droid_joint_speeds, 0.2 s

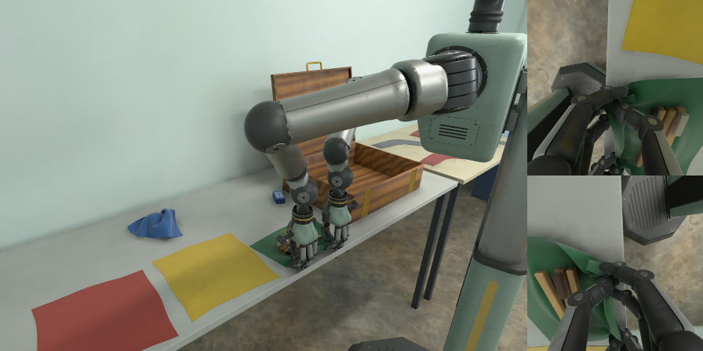R joints 74 -11 -120 89 -62 -15 25, 318 102 25, -1 1 -100, -97 25 1, 0, tips 0 -3 145, 23 -12 140, 0 14 148, -23 -4 143. L joints 76 48 -123 114 -52 -25 -45, 355 248 23, -1 0 -100, 97 -25 -1, 0, tips 0 0 142, 23 7 140, 0 -14 150, -23 4 144. Torso joints 840. Base. Camera -56 1012 684, 53 -74 -41, -81 -59 2

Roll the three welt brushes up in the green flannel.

[-0.05, -0.07, 0.00, 0.02, -0.04, -0.06, 0.09, 1.00, 0.000, 0.000, 0.000, 0.000, 0.000, 0.000, 0.000, 0.000, 0.000, 0.000, 0.000, 0.000, -0.02, 0.09, -0.03, 0.11, 0.02, -0.09, -0.02, 1.00, 0.000, 0.000, 0.000, 0.000, 0.000, 0.000, 0.000, 0.000, 0.000, 0.000, 0.000, 0.000, 0.000, 0.000, 0.000, 0.00]
